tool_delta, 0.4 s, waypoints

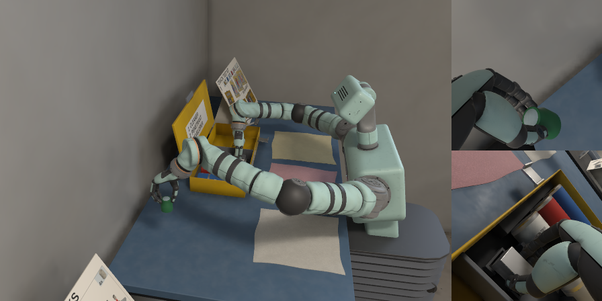R 78 905 1563, 2 100 9, -13 10 -99, 20, tips 13 20 105, 16 52 105, 3 51 105. L -165 733 1007, 0 100 -1, 100 0 -9, 21, tips 13 -19 105, 18 -53 105, 4 -53 106. Base. Camera 946, 1 49 87, 100 -2 0

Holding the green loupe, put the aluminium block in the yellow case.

R500501500501500500485t501518495i500491497m501495498 L500500500500500500485t501485496i499510497m500505498 B500500500
